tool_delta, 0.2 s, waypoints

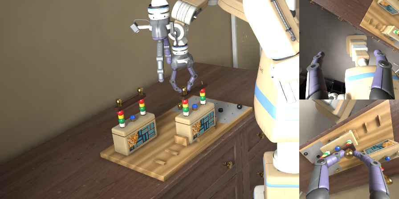R 64 606 1507, 0 100 0, -94 0 -34, 19, tips 0 -18 145, 0 17 145. L 0 384 1129, 0 100 0, 19 0 98, 126, tips 0 75 146, 0 -74 147. Base. Camera 858, -5 39 92, 99 12 0

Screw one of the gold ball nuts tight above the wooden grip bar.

R499501500500500555485t500511496i500484494 L500500500500500500500 B500500500
